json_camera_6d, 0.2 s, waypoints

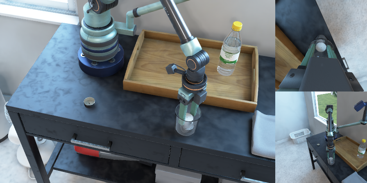R 156 77 1083, -1 68 73, -74 48 -46, 42. Camera 1673, 1 -68 -73
{"arm": {"position": [0.156, 0.077, 1.083], "rotation": [0.667, 0.547, -0.505, -0.745, 0.484, -0.460], "gripper": 0.042}}

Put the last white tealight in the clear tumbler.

{"arm": {"position": [0.156, 0.067, 1.072], "rotation": [0.667, 0.547, -0.506, -0.745, 0.483, -0.461], "gripper": 0.042}}
